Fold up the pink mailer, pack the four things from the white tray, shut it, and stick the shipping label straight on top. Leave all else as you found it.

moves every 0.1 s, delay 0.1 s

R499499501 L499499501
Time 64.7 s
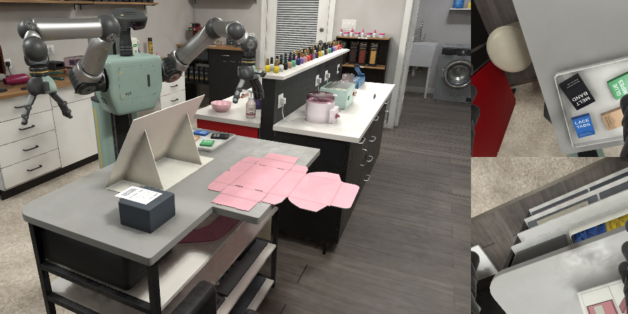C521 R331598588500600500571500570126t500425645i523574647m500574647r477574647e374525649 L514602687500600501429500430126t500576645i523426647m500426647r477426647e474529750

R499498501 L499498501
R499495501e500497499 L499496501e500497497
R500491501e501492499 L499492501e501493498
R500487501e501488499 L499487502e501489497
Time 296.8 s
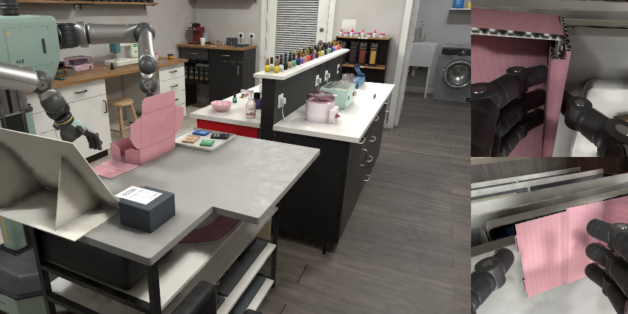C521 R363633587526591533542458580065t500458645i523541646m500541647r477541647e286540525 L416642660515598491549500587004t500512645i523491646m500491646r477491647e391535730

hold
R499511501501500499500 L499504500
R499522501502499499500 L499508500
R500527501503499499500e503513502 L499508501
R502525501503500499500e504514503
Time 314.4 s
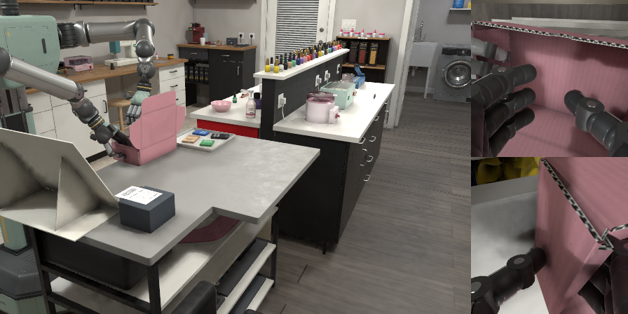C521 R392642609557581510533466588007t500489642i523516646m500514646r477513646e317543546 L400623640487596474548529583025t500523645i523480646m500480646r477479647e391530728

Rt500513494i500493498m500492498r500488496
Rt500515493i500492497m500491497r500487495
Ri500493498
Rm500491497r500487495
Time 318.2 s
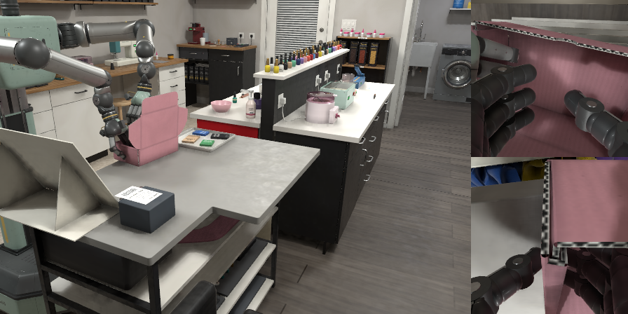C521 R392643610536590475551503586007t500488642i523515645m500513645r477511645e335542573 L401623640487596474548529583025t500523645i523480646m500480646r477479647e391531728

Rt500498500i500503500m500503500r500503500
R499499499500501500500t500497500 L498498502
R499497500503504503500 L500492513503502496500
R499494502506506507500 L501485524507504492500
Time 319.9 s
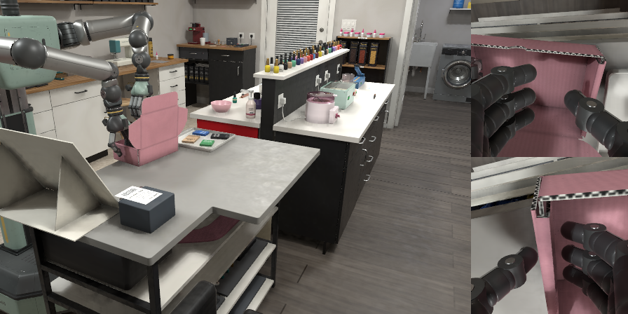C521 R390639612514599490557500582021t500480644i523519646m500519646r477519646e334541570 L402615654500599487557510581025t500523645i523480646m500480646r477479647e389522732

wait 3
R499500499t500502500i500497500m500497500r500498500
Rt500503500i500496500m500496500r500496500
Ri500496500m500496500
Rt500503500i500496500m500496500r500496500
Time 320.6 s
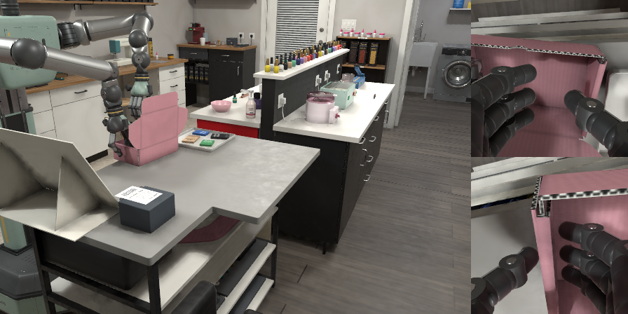C521 R390640612514598490557500582016t500482644i523516646m500516646r477516646e334541570 L402615654500599487557510581025t500523645i523480646m500480646r477479647e389522732

Rt500499500i500501500m500501500r500501500
Rt500504499i500498500m500498500r500499500
Rt500500501i500499500
Rt500499500i500501500m500500501r500501500
Rt500505498i500497499m500497499r500497499
Rt500500501i500499500m500499500r500499500
Rt500503501i500496501m500495500r500497501
Ri500497501r500497501
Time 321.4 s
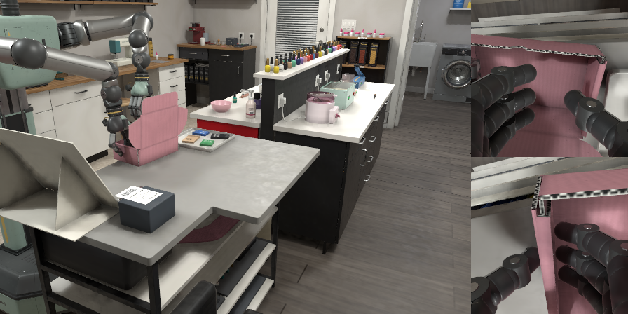C521 R390640612514598490557500582010t500485644i523513646m500512647r477514646e334541570 L402615654500599487557510581025t500523645i523480646m500480646r477479647e389522732

Rt500504500i500496500m500495500r500496500
Rt500499500i500494500m500500499r500495500
Ri500499500r500495500
Rt500505498i500497499m500496499r500498499
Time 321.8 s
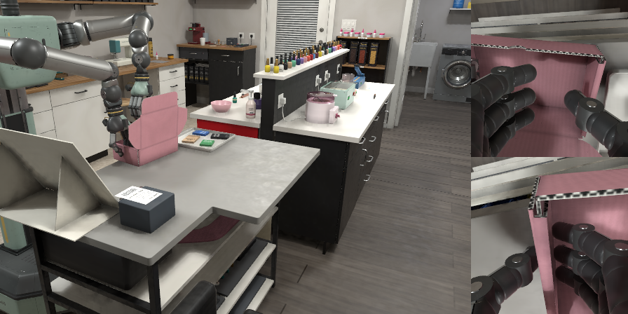C521 R390640612514598490557500582009t500484645i523510647m500511646r477510647e334541570 L402615654500599487557510581025t500523645i523480646m500480646r477479647e389522732

Rt500515494i500495497m500492498r500496498
Rt500522490i500490495m500488496r500492496
Rt500523489i500489495m500488495r500490495
R499499499t500521489 L499499501t500502500i500497500m500497500r500497500
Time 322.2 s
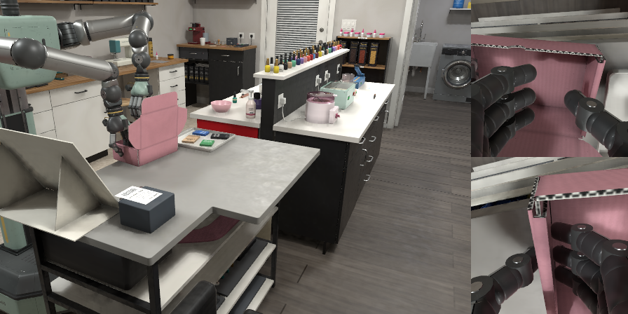C521 R390640612514598490557500582004t500488645i523509646m500509646r477510646e333541570 L402615654500599487557510581025t500523645i523480646m500480646r477479647e389522732

R498499494500498500500 L499500510501498499500t500506500i500493500m500493500r500494500
R497499488500497500500 L499501520503496499500t500509500i500490500m500490500r500491500
R496499483500496500500m500487495 L499501524503495498500t500511500i500489500m500489500r500489500
R496499480500494500500 L500501524503495498500t500512500i500488500m500488500r500488500
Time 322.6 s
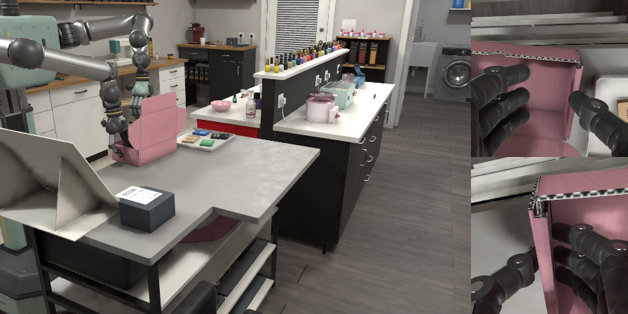C521 R389640606514599491553500585004t500488644i523509646m500509647r477510646e332541567 L402616662502600491553507585044t500531645i523469646m500469646r477470647e388523737

R497499479500494500500 L500502525503495498500t500513500i500488500m500488500r500488500
R497499480500495500500 L500502524503495498500t500513500i500488500m500488500r500488500
R497500483500495500500e494495489 L499502524503495498500t500513500i500488500m500488500r500488500e495498512
R497499485500496500500 L500502523503495498500t500513500i500488500m500488500r500488500e495494510
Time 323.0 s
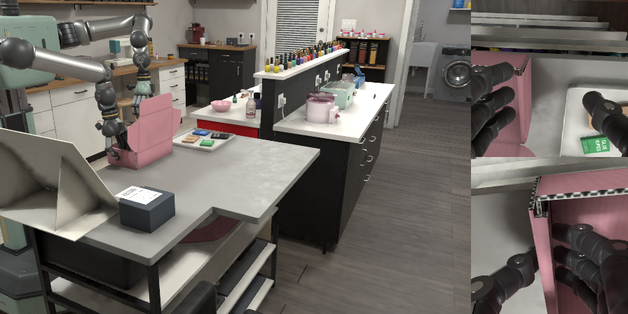C521 R389640599515599492546500589004t500488644i523509646m500509647r477509646e328539560 L403617673506600495546502589072t500545645i523456646m500456646r477456647e386523744

R498499490 L499500515502497499500t500513500i500488500m500488500r500488500
R499499497500499500500 Lt500513500i500488500m500488500r500488500
Lt500512500i500488500m500488500r500488500
Lt500511500i500489500m500489500r500489499
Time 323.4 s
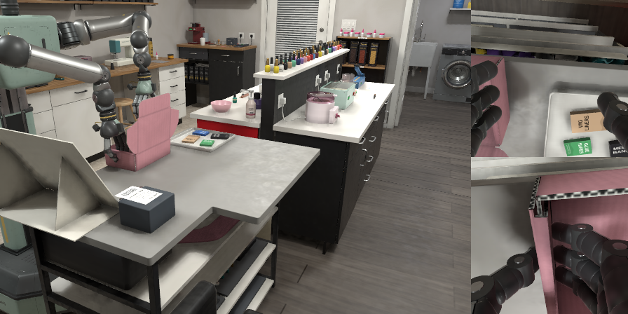C521 R389640597515599492545500589004t500488644i523509646m500509647r477509646e327538559 L403617676506600496545500589097t500557645i523443647m500443646r477443647e384522746

Lt500509500
Lt500507500r500496500
Lt500504500r500498500
Rt500520490m500486494 Lt500501500
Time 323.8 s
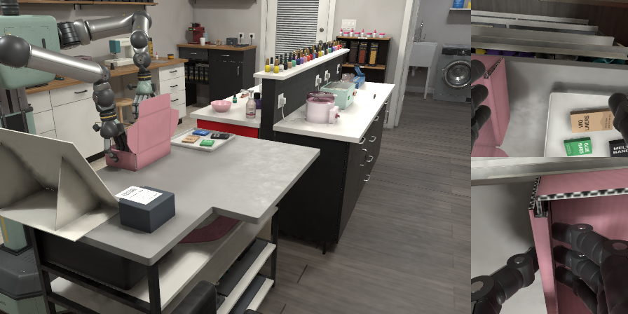C521 R389640597515599492545500589004t500488644i523509646m500509647r477509646e327538559 L403617676506600497545500589112t500566645i523436647m500436646r477436647e385522746

hold
R497499499
R496499498 B501502500
R495499497 B502504500
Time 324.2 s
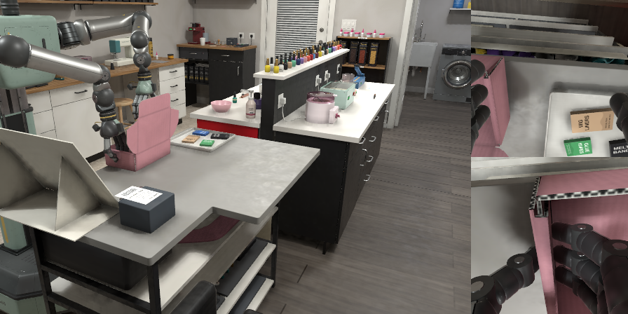C521 R388640597515599492545500589004t500488644i523509646m500509647r477509646e327538559 L403617676506600497545500589112t500566645i523436647m500436646r477436647e385522746

R495500496 B503505500
R494500496 B504506500
R491499495 B504507500
R490499494 B505509500
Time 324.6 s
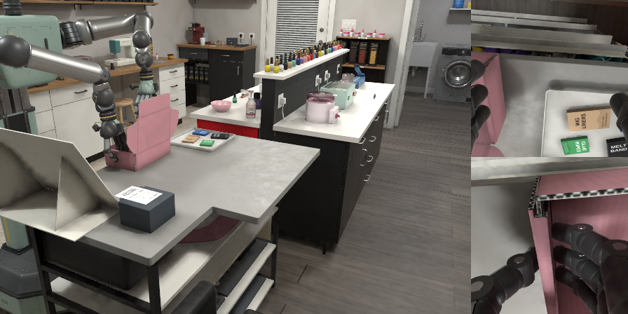C521 R388640597515599492545500589004t500488644i523509646m500509647r477509646e328538558 L406618678506600497545500589112t500566645i523436647m500436646r477436647e387522748

R489499493 B506510500
R489499494 B506510500
R488500493 B507511500
R486499492 B507512500
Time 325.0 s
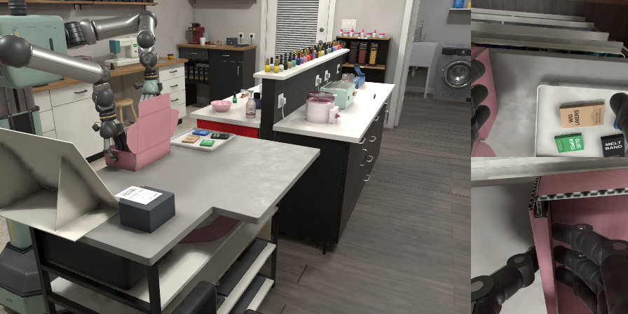C521 R388640597515599492545500589004t500488644i523509646m500509647r477509646e329538556 L411617681506600497545500589112t500566645i523436647m500436646r477436647e392522751

R486499491 B508513500
R486499491m500485493r500491496 B508514500
R486499491 B508514500
R485499491 B508514500
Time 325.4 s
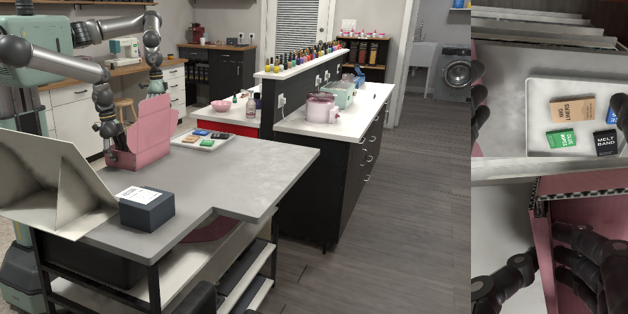C521 R388640597515599492545500589004t500488644i523509646m500509647r477509646e331538555 L416617684506600496545500589112t500566645i523436647m500436646r477436647e397522754

R485499490 B509514500
R485500490 B509514500
R485500491 B508514500
R485499491 B508514500
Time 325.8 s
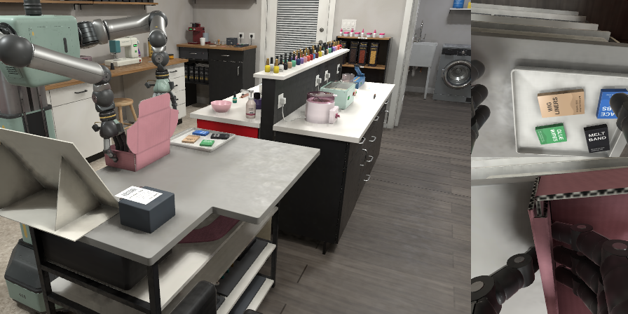C521 R388640597515599492545500589004t500488644i523509646m500509647r477510646e332538554 L422617688506600497545500589112t500566645i523436647m500436646r477436647e403522758

R485499492 B508514500
R486499492 B508513500
R488500492e493498493 B507512500
R488500492e493497494 B507511500
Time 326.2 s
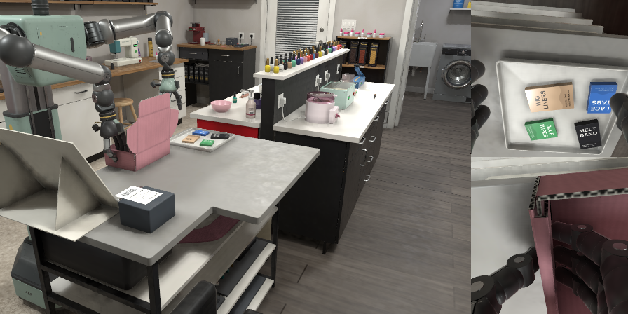C521 R388640597515599492545500589004t500488644i523509646m500509647r477510646e333537554 L428617692506600496545500589112t500566645i523436647m500436646r477436647e409522762

R488499493 B506510500
R490499493 B506509500
R491499494 B505509500
R492499495 B504507500
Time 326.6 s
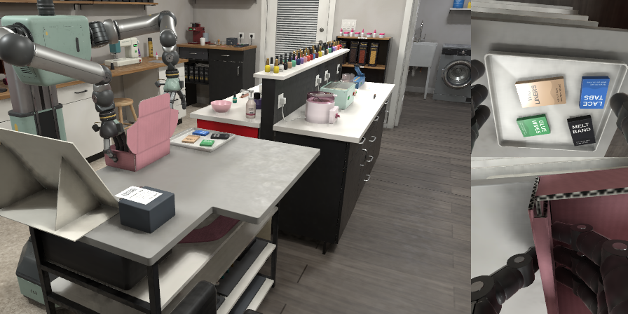C521 R388640597515599492545500589004t500488644i523509646m500509647r477510646e333536554 L431617694506600497545500589112t500566645i523436647m500436646r477436647e413522764

R493499497 B503506500
R494499497 B503505500
R496499498
R498499499i500490496m500484492 B501501500
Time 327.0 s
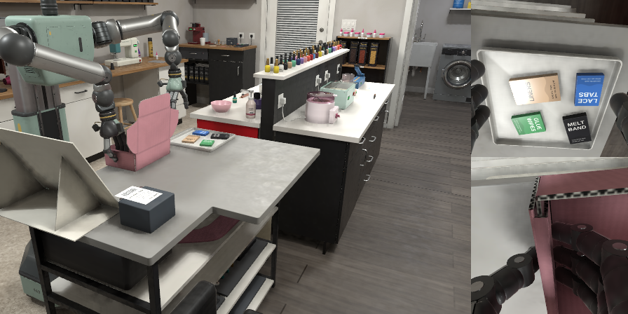C521 R388640597515599492545500589004t500488644i523509646m500509647r477510646e333536554 L434617695506600496545500589112t500566645i523436647m500436646r477436647e415522766

R498499499
hold
hold
L509506486501494502500t500499500i500501500m500501500r500501500
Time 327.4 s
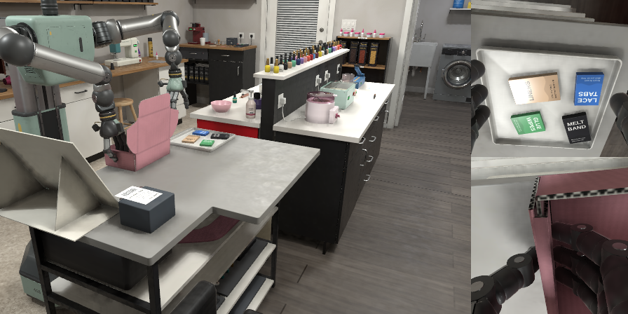C521 R388639597515599492545500589004t500488644i523509646m500509646r477510646e333536554 L434618695506600497544500590112t500566645i523436647m500436646r477436647e415522766

L518514473501488504500t500498500
L522517466502486504500t500494501i500503501m500503501r500503501
L521515469502487504500t500498500i500502500m500502500r500503500
L512509481501492502500t500496501i500502501m500503501r500503501
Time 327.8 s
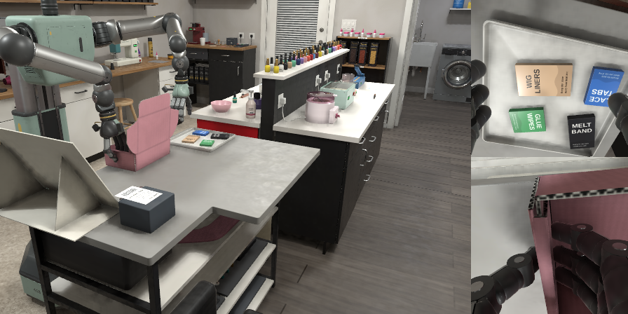C521 R388640596515599492545500589004t500488644i523509646m500509646r477510646e334536554 L442624683500600500527500596107t500562645i523438647m500438647r477438647e421525748

L502502494t500492502i500504501m500505501r500504501
Lt500501500i500499500m500499500r500499500
Lt500499500i500501500m500501500r500501500
Lt500504498i500498499m500498499r500499499
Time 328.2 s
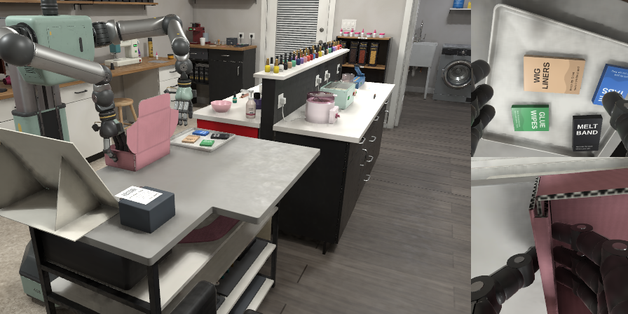C521 R388639597515599492545500589004t500488644i523509646m500509646r477509646e333536554 L443625681500600500525500597103t500560646i523439647m500440647r477440647e422526746

Lt500500499
L501500501t500502499i500499499
L501499501
L500499501r500499500
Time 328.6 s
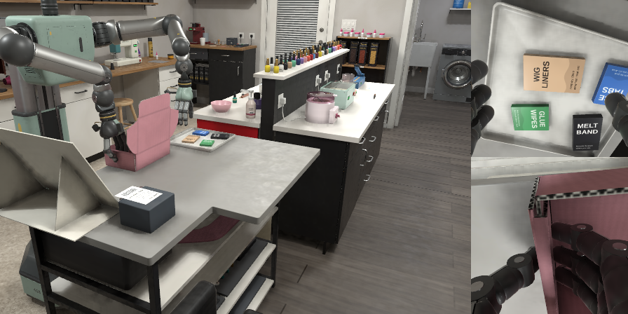C521 R388640596515599492545500589004t500488644i523509646m500509646r477509646e333536554 L444625681500600500525500597105t500562645i523439647m500439647r477440647e422526746

hold
hold
L504516501
L510532501e504516489
L512539501e504518487
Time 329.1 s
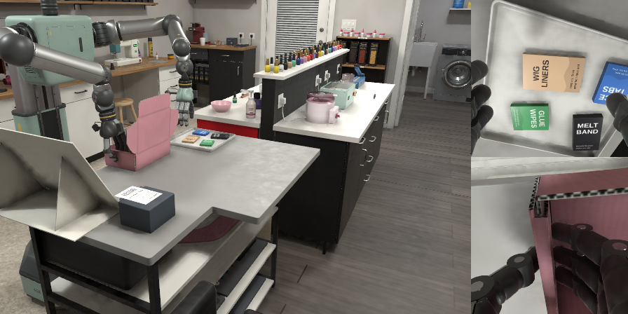C521 R388640597515599492545500589004t500488644i523509646m500509646r477509646e333536554 L445630682500600500525500597106t500562645i523439646m500439647r477439647e422529744

Rt500519491m500483491r500491497 L511537501
L506528501
L501519500
L499515500
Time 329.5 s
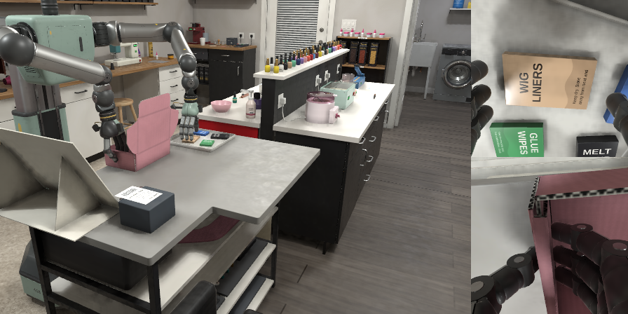C521 R388640597515599492545500589004t500487645i523509646m500509646r477509646e334536554 L449644682500600500525500597106t500562645i523439646m500439647r477439647e423536741

L498515501
L499508500
hold
L499506501
